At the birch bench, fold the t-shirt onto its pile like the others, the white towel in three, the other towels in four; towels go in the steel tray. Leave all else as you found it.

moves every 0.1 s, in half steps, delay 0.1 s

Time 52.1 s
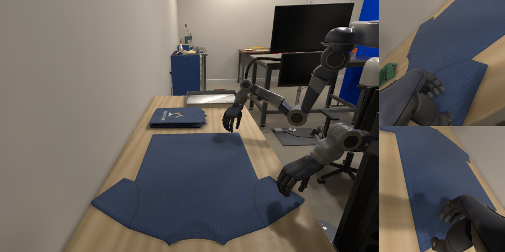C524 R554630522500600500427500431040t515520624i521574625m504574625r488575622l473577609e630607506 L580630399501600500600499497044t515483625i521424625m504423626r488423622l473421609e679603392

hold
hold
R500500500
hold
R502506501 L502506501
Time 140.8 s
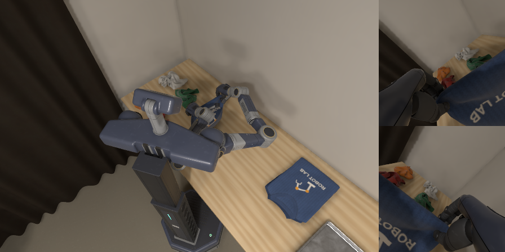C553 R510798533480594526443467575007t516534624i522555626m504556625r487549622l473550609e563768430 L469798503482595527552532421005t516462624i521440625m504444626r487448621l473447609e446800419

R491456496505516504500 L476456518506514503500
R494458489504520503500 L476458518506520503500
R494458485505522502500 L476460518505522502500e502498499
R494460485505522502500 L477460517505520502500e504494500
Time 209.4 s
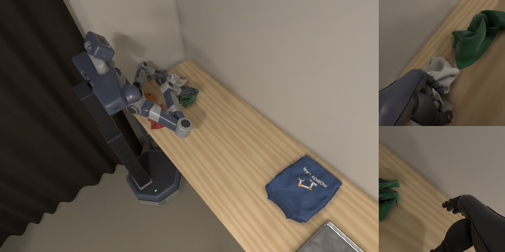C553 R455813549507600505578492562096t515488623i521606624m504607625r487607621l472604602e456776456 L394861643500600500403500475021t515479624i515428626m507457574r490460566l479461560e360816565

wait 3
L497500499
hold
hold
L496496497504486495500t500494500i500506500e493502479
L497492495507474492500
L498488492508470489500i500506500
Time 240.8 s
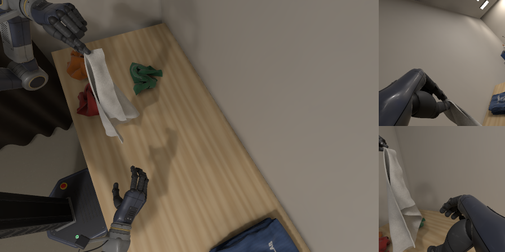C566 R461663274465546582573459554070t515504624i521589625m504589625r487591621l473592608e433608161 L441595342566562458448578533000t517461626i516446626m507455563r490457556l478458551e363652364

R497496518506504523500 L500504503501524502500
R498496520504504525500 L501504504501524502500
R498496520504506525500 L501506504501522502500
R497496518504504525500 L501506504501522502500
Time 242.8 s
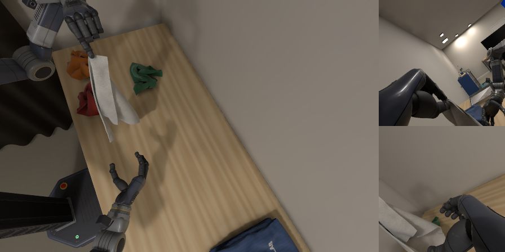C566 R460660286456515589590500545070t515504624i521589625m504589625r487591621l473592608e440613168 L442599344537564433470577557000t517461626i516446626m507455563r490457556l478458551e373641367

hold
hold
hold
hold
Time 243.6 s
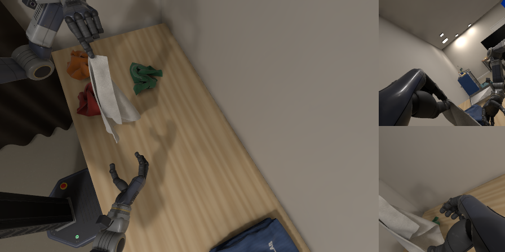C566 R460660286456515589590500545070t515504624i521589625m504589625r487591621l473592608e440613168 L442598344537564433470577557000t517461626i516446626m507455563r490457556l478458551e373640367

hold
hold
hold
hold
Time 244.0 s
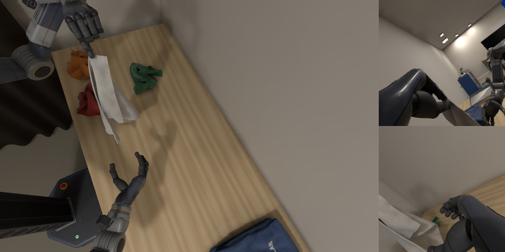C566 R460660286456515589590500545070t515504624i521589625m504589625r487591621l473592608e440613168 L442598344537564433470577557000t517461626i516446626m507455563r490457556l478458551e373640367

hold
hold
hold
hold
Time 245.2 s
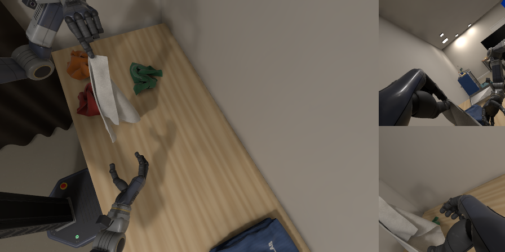C566 R460660286456515589590500545070t515504624i521589625m504589625r487591621l473592608e440613168 L442598344537564433470577557000t517461626i516446626m507455563r490457556l478458551e373640367

hold
hold
hold
hold
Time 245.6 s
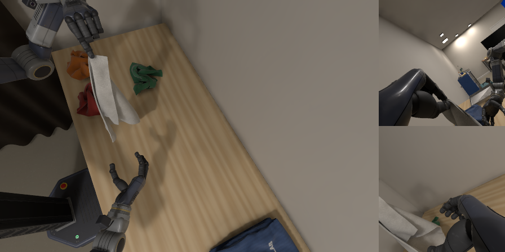C566 R460660286456515589590500545070t515504624i521589625m504589625r487591621l473592608e440613168 L442598344537564433470577557000t517461626i516446626m507455563r490457556l478458551e373640367

hold
hold
R502498524498488510500t500505500i500495500m500495500r500494500l500495501
R504498550497476518500t500512500i500488500m500488500r500487500l500488501
R506498565495474519500t500512500i500488500m500488500r500487500l500487501
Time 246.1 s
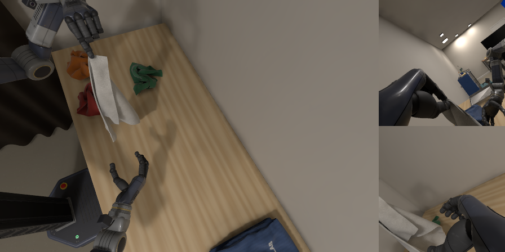C566 R460660289450513585586504550065t515506624i521587625m504587625r487587621l473589609e447608176 L442598343537564433470577557000t517461626i516446626m507455563r490457556l478458551e373640367

R506498565495474519500t500511500i500489500m500489500r500489500l500490500
R503496562495474519500t500503500i500495500m500495500r500495500l500497500e543482589
R502496560495474519500t500502500i500496500m500497500r500497500l500498500e531498580 Le503498500
R499496557495474519500t500503500e528498586 L495498497500500500500
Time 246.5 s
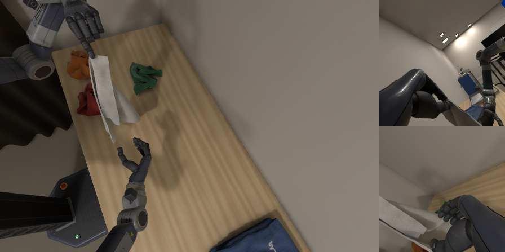C566 R461660303432508573573519566042t515517625i521574625m505574625r487575621l473577610e456603195 L442599344537564433470577557000t517461626i516446626m507455563r490457556l478458551e373641367

R498498555495474519500i500497500e523500589
R492498547496482514500i499500500e515500573
R484498538498490510500i500501500
R477498529i500501500
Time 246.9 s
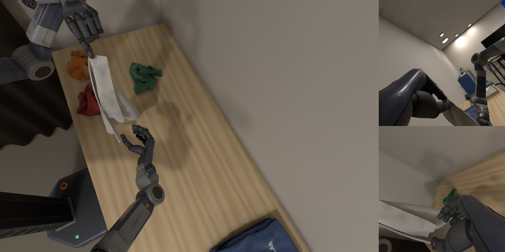C566 R459659314420501561558529576038t515520625i521572625m505574625r488574621l473576610e460603210 L442599344537564433469577557000t517461626i516446626m507455563r490457556l478458551e373641367

R472498523
R469498519
R469500519
R468500521 L499498498
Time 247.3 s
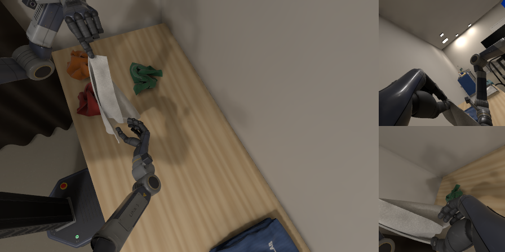C566 R453659319420500560557530576038t515520625i521573625m505574625r488574621l473576610e460604212 L442599344537564433469577557000t517461626i516446626m507455563r490457556l478458551e373641367

R469500519
R469498519
R472498520
R480498511
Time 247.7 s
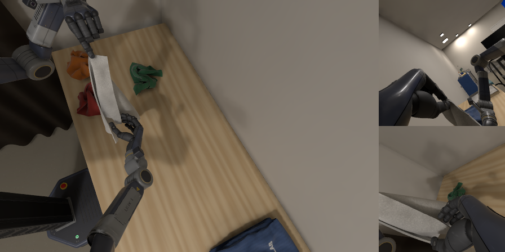C566 R447659324420500560557530576038t515520625i521573625m505574625r488574621l473576610e460606214 L442599344537564433469577557000t517461626i516446626m507455563r490457556l478458551e373641367

hold
hold
hold
hold
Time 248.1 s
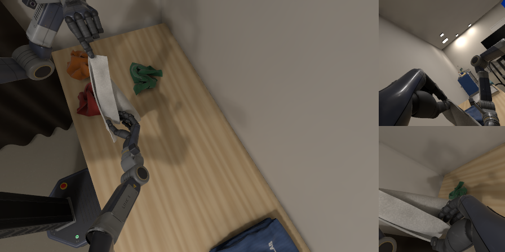C566 R446659325420500560557530576038t515520625i521573625m505574625r488574621l473576610e460606214 L442599344537564433469577557000t517461626i516446626m507455563r490457556l478458551e373641367

hold
hold
hold
hold
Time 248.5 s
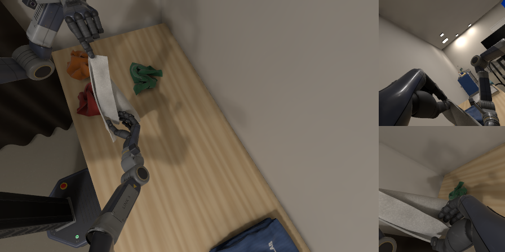C566 R446659325420500560557530576038t515520625i521573625m505574625r488574621l473576610e460606214 L442599344537564433469577557000t517461626i516446626m507455563r490457556l478458551e373641367

hold
hold
hold
hold
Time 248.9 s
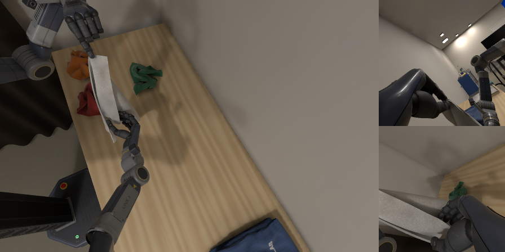C566 R446659325420500560557530576038t515520625i521573625m505574625r488574621l473576610e460606214 L442599344537564433469577557000t517461626i516446626m507455563r490457556l478458551e373641367

hold
hold
hold
hold
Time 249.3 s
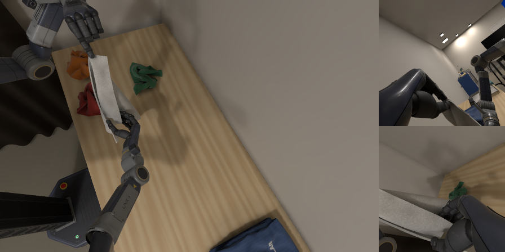C566 R446659325420500560557530576038t515520625i521573625m505574625r488574621l473576610e460606214 L442599344537564433469577557000t517461626i516446626m507455563r490457556l478458551e373641367

hold
hold
hold
hold
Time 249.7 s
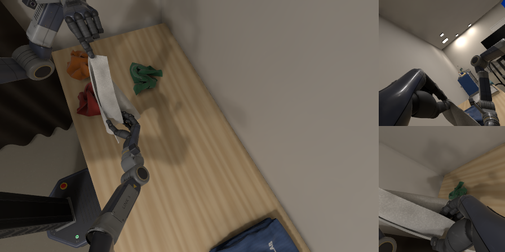C566 R446659325420500560557530576037t515521625i521573625m504574625r488574621l473576610e460606214 L442599344537564433469577557000t517461626i516446626m507455563r490457556l478458551e373641367

Rt500502500i500498500m499499500r500499500
Rt500505500i500495500m499495500r500496500l500497500
R497498500i500495500
Rt500505500i500495500m500495500r500496500l500497500
Rt500505500i500495500m500495500r500496500l500496500
Ri500495500m500495500r500496500l500496500
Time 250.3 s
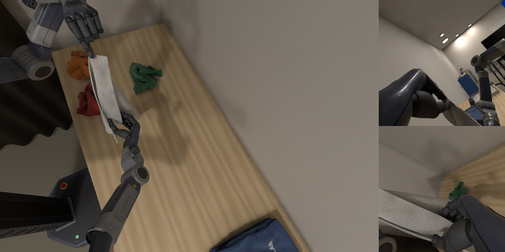C566 R446659325420500560557530576025t515527625i521567625m504567625r488569621l473573610e460606214 L442599344537564433469577557000t517461626i516446626m507455563r490457556l478458551e373641367

Rt500504500i500495500m500495500r500496500l500496500
Rt500504500i500495500m500495500r500496500l500495500
Rt500504500i500495500m500495500r500496500l500495500
Rt499505500i500494500m500495500r500496500l500494500
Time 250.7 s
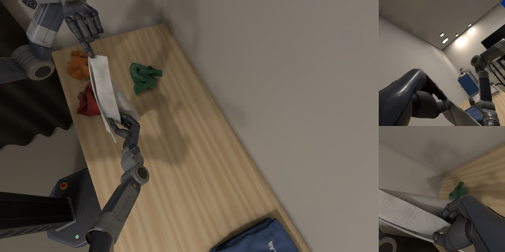C566 R446659325420500560557530576014t516532625i521560626m504561625r488564621l472567610e460606214 L442599344537564433469577557000t517461626i516446626m507455563r490457556l478458551e373641367

Rt499505500i500494500m500495500r500496500l500494500
Rt500505500i500494500m500495500r500496500l500494500
Rt500505500i500494500m500495500r500496500l500494500
Rt500505500i500494499m500495500r500496500l500494500
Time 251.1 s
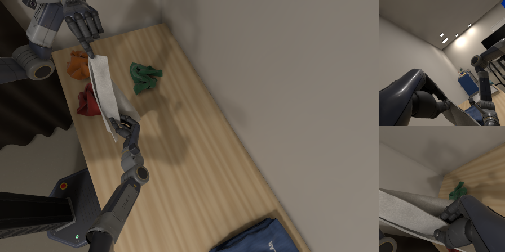C566 R446659325420500560557530576003t515537625i521554626m504555625r488559621l472559610e460606214 L442599344537564433469577557000t517461626i516446626m507455563r490457556l478458551e373641367

Rt500506500i500493499m500495500r500496500l500494500
Rt500508499m500494499r500496500l500494499
Rt500504499m501493499r500496500l500494499
Rt501510497m501497498r500492500
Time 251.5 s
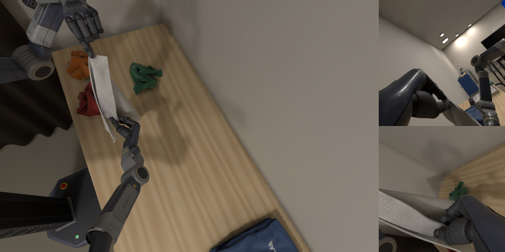C566 R446659325420500560557530576001t515536626i522551626m503552627r488554621l472552609e460606214 L442599344537564433469577557000t517461626i516446626m507455563r490457556l478458551e373641367

Rt501515495i499493497m501496497r500493500
Rt501519494i499492497m500496497
hold
hold
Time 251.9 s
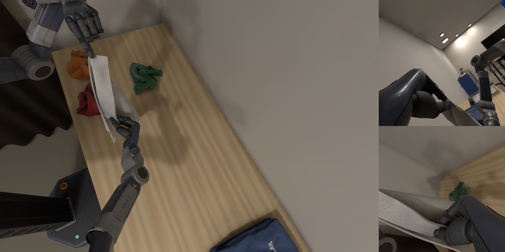C566 R446659325420500560557530576000t515536626i522550625m503552626r487547621l472550609e460606214 L442599344537564433469577557000t517461626i516446626m507455563r490457556l478458551e373641367

hold
hold
hold
hold
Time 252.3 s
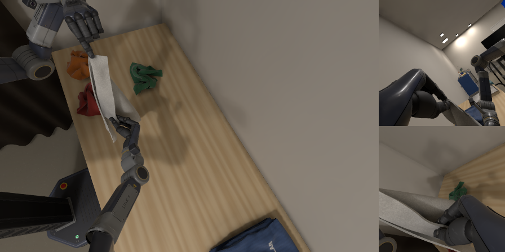C566 R446659325420500560557530576000t515536626i522550625m503552626r488547621l472549609e460606214 L442599344537564433469577557000t517461626i516446626m507455563r490457556l478458551e373641367

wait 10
R496500498
Re498520488
Re496538475
Re493546472
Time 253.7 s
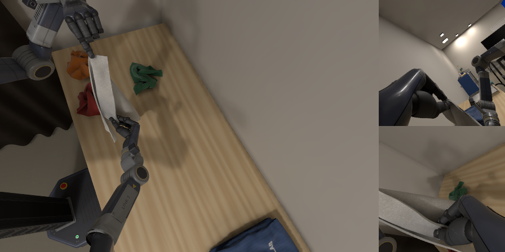C566 R445659325420500560557530576000t515536626i522550626m503552626r488547621l472549609e459610211 L442599344537564433469577556000t517461626i516446626m507455563r490457556l478458551e373641367

Re492542478
Re490546478
R499498498e489546483
Re489542486
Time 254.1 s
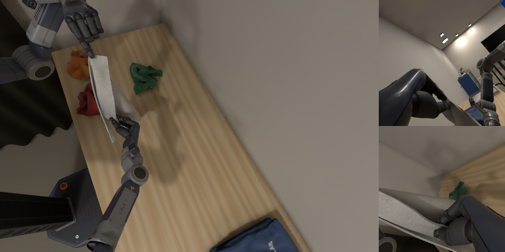C566 R445659325420500560557530576000t515536626i522550626m503552626r488547621l472549609e457620205 L442599344537564433469577557000t517461626i516446626m507455563r490457556l478458551e373641367

Re487542487
Re486542488
Re490530498
hold
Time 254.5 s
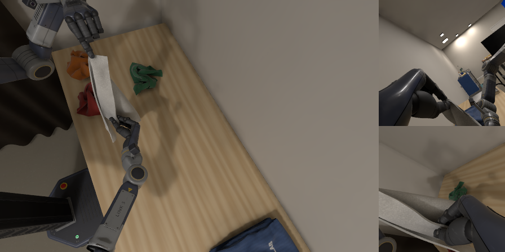C566 R446659325420500560557530576000t515536626i522550626m503552626r488547621l472549609e455628202 L442599344537564433469577557000t517461626i516446626m507455563r490457556l478458551e373641367

hold
hold
hold
hold
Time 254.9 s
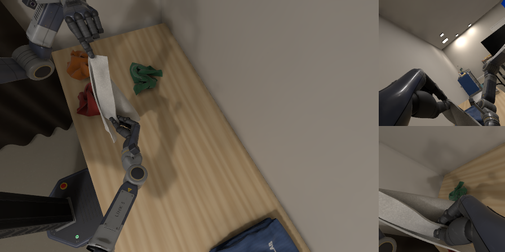C566 R446659325420500560557530576000t515536626i522550626m503552626r488547621l472549609e454628202 L442599344537564433469577557000t517461626i516446626m507455563r490457556l478458551e373641367

hold
R498496501
R501492504499504496500
R503486510498506494500
R505480516498510491500
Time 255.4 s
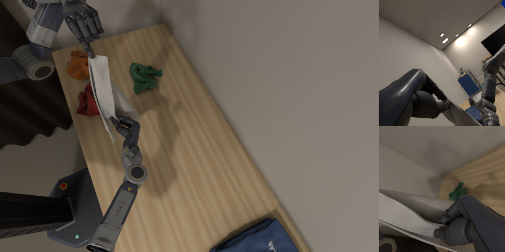C566 R446658326421502561559530575000t515536626i522550626m503552626r488547621l472549609e455626203 L442599344537564433469577557000t517461626i516446626m507455563r490457556l478458551e373641367

R508476522497514490500e512468511
R510470525494516487500e514458514
R514464527495518484500e515448519
R517460527492522481500e515436522
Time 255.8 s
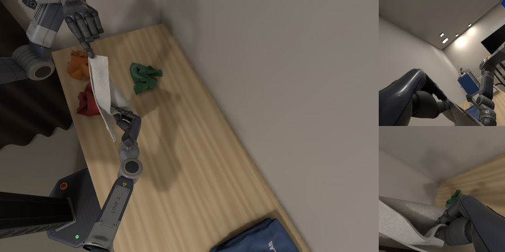C566 R449653332428510569569526568000t515536626i522550626m503552626r488547621l472549609e458618205 L442599344537564433469577557000t517461626i516446626m507455563r490457556l478458551e373641367

R518460526488524476500e513426526
R520460522487524474500
R518466516484522474500
R515470509484518477500e501460517 Le502498499
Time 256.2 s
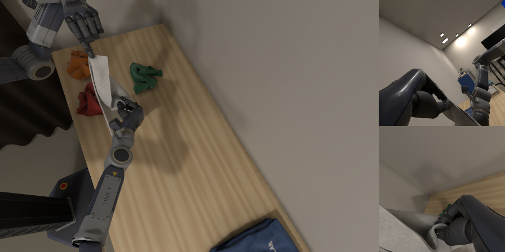C566 R454646338445528578583518552000t515537626i522550626m503552626r488547621l472549609e460603210 L442599344537564433469577557000t517461626i516446626m507455563r490457556l478458551e373641367

R512476503484516477500e501490507
R507486497482512478500e503526500
R504490492484508480500e499556496
R501494489482506478500e496578498
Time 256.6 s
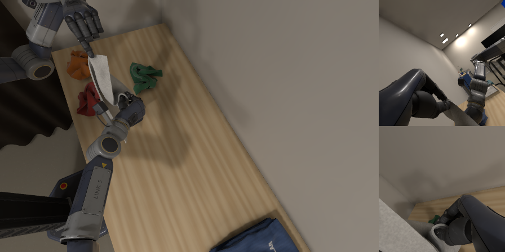C566 R457642339460547579591509541000t515537626i522550626m503552626r488547621l472549609e459607210 L442599344537564433469577557000t517461626i516446626m507455563r490457556l478458551e373641367

R497496484481504477500e490592503
R491500479481502477500e484598505
R486504473481500477500e478594508
R479508468481496477500e473586508
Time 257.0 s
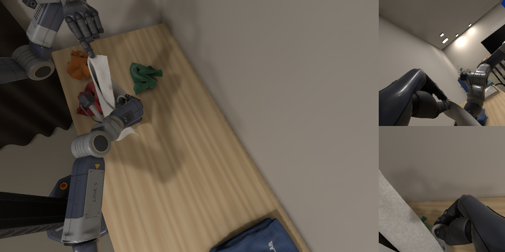C566 R457642335471563572592498539000t515537626i522550626m503552626r488547621l472549609e456627211 L442599344537564433469577557000t517461626i516446626m507455563r490457556l478458551e373641367

R477510465481492477500e471576503
R474512462485488478500e470564498
R472512461488488482500e471552493
R474510464489490486500e475542492
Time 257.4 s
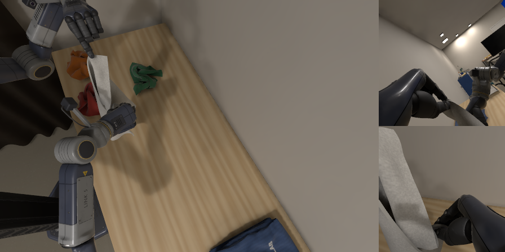C566 R453645327478575562588488546000t515537626i522550626m503552626r488547621l472549609e450642210 L442599344537564433469577557000t517461626i516446626m507455563r490457556l478458551e373641367

R477506472491490489500e481530495
R484504480495492494500e485522494
R491502489497496497500e492512496
R496500495
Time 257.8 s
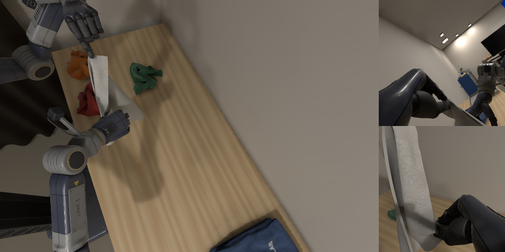C566 R449647321480580556584485552000t515537626i522550626m503552626r488547621l472549609e446647209 L442599344537564433469577557000t517461626i516446626m507455563r490457556l478458551e373641367

hold
hold
hold
R513492482497502490500 L503506500501494502500
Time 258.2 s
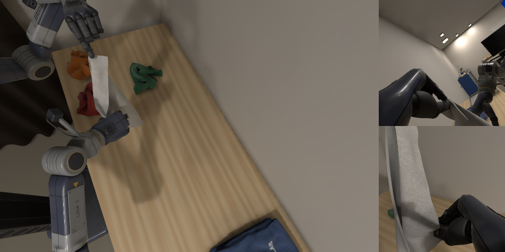C566 R449647321480580556584485552000t515537626i522550626m503552626r488547621l472549609e446647209 L442599344537564433469577557000t517461626i516446626m507455563r490457556l478458551e373641367

R527486466492504481500 L507514502501488502500
R532482459491506479500 L508518504501484502500
R534482460491506479500e510476474 L507516502503484500500
R533478461492504481500 L507516502504486502500
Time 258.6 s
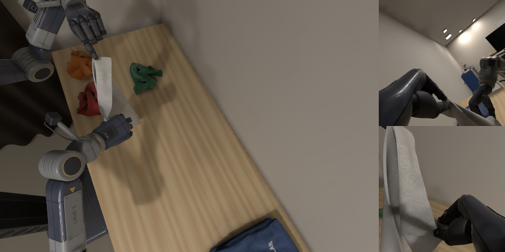C566 R455644314493585552583477550000t515537626i522551626m503552626r488547621l472549609e448643204 L444602345542565437463576554000t517461626i516446626m507455563r490457556l478458551e371644366

R531476462491504482500 L508514504503488503500
R530474463492506483500 L508514504501488502500
R529470466493504482500 L507514502503488500500
R529468466493504482500e508470478 L507514502503488500500
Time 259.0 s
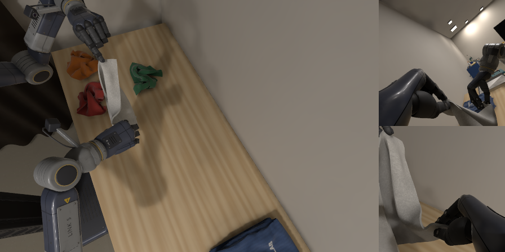C566 R463639306506588547581468549000t515537626i522551626m503552626r488547621l472549609e449639199 L447606346547567442457574552000t517461626i516446626m507455563r490457556l478458551e369647365

R528466467492506483500 L507514502501488502500
R526462472491506482500 L507514502501488502500
R526460474492504481500 L507512502501488502500
R527458476493504482500 L507514502501488502500
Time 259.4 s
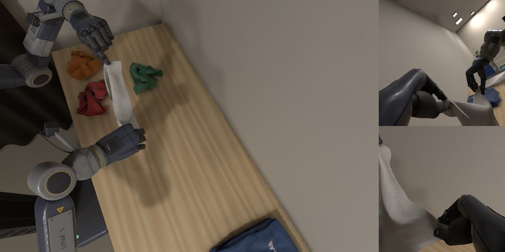C566 R470632300520589541578460548000t515537626i522551626m503552626r488547621l472549609e451632195 L449609348551568448452573549000t517461626i516446626m507455563r490457556l478458551e367650364

R525458477493504482500 L507514502503488500500
R524456478492504481500e508464491 L507514502503486500500
R523454481492506481500e511458494 L508516504503486503500
R523454484492506481500 L508516504503486503500
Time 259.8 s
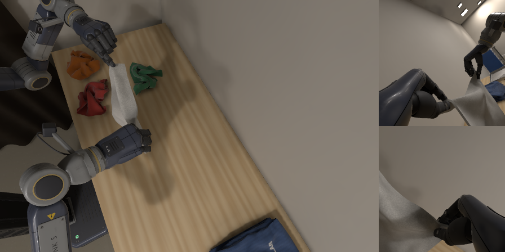C566 R477622295534587535573452548000t515537626i522551626m503552626r488547621l472549609e453624193 L451612349555570454446572545000t517461626i516446626m507455563r490457556l478458551e365652363

R520458487491506482500 L508516504501486502500
R512472493496504488500 L504508502
hold
R499498498
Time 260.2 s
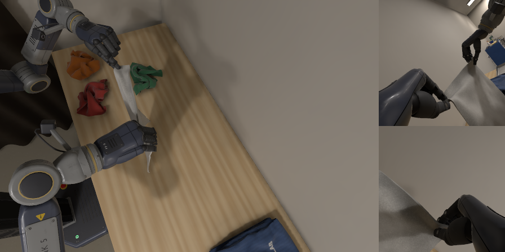C566 R481615293544585530570447548000t515537626i522551626m503552626r488547621l472549609e454619194 L453615350557571459442571541000t516461626i516446626m507455563r490457556l478458551e364654362

hold
hold
hold
hold
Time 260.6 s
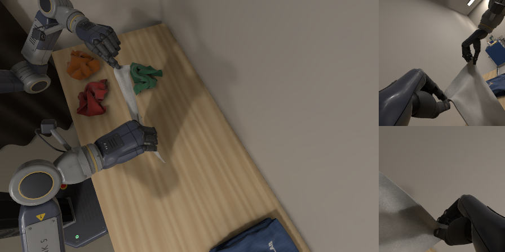C566 R482615293544585531570447548000t515537626i522551626m503552626r488547621l472549609e454619194 L453615350557571459442571541000t516461626i516446626m507455563r490457556l478458551e364654362

hold
hold
hold
hold
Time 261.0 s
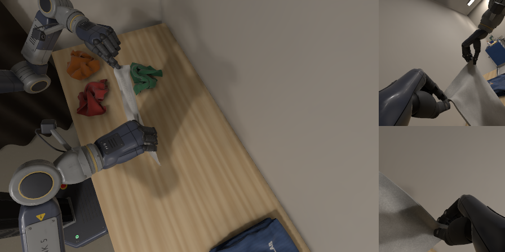C566 R481615293544585531570447548000t515537626i522551626m503552626r488547621l472549609e454619194 L453615350557571459442571541000t516461626i516446626m507455563r490457556l478458551e364654362

hold
hold
hold
hold
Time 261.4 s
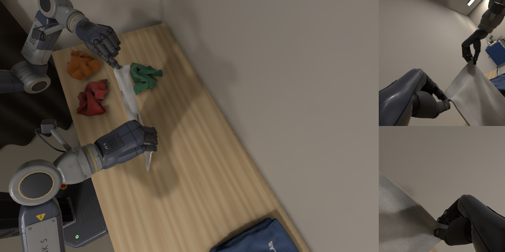C566 R481615293544585531570447548000t515537626i522551626m503552626r488547621l472549609e454619194 L453615350557571459442571541000t516461626i516446626m507455563r490457556l478458551e364654362

hold
hold
hold
hold
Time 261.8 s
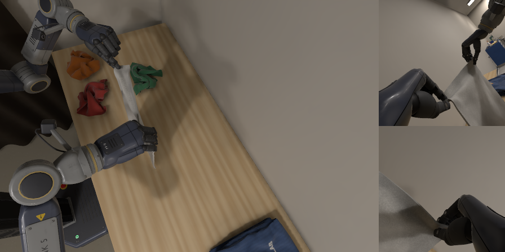C566 R481615293544585531570447548000t515537626i522551626m503552626r488547621l472549609e454619194 L453615350557571459442571541000t516461626i516446626m507455563r490457556l478458551e364654362

hold
hold
hold
hold
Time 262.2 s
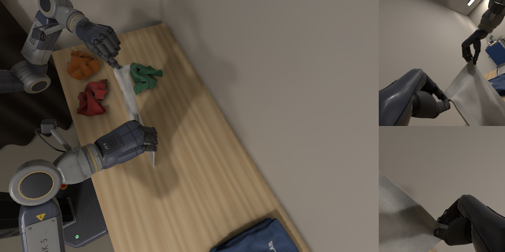C566 R481615293544585531570447548000t515537626i522551626m503552626r488547621l472549609e454619194 L453615350557571459442571541000t516461626i516446626m507455563r490457556l478458551e364654362

hold
hold
hold
hold
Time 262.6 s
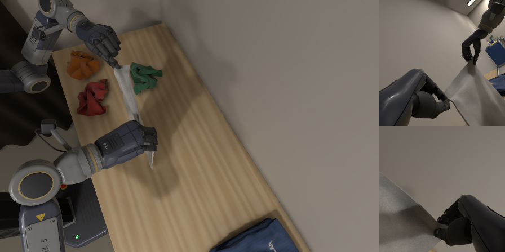C566 R481615293544585531570447548000t515537626i522551626m503552626r488547621l472549609e454619194 L453615350557571459442571541000t516461626i516446626m507455563r490457556l478458551e364654362

hold
hold
hold
hold
